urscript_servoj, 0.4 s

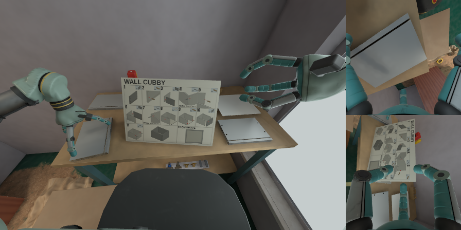R joints 64 61 -9 136 -103 95 -125, 381 -192 1134, 50 72 -48, 86 -34 38, 50, tips 0 -33 146, 29 17 147, -29 17 147. L joints 85 71 -79 109 -127 128 -169, 387 392 878, -17 -5 -98, -94 -29 18, 142, tips 0 103 132, 89 -52 133, -89 -52 133. Torso joints 261. Base. Head 1 45. Camera 106 2 1299, 71 2 -71, 2 -100 0
servoj([1.1142, 1.0722, -0.1623, 2.3680, -1.7984, 1.6514, -2.1897]) # right
rq_move(165) # right
set_thumb([0.000, -0.033, 0.146]) # right
set_index([0.029, 0.017, 0.147]) # right
set_middle([-0.029, 0.017, 0.147]) # right
servoj([1.4842, 1.2322, -1.3735, 1.9024, -2.2117, 2.2398, -2.9551]) # left
rq_move(0) # left
set_thumb([0.000, 0.103, 0.132]) # left
set_index([0.089, -0.052, 0.133]) # left
set_middle([-0.089, -0.052, 0.133]) # left
set_torso([0.261])
set_base([0.000, 0.000, 0.0000])
set_head([0.0226, 0.7825])

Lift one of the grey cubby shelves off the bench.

set_thumb([0.000, -0.034, 0.147]) # right
set_index([0.028, 0.017, 0.147]) # right
set_middle([-0.028, 0.017, 0.147]) # right
servoj([1.4654, 1.2350, -1.3753, 1.9054, -2.2107, 2.2176, -2.9540]) # left
set_index([0.089, -0.051, 0.134]) # left
set_middle([-0.089, -0.051, 0.133]) # left
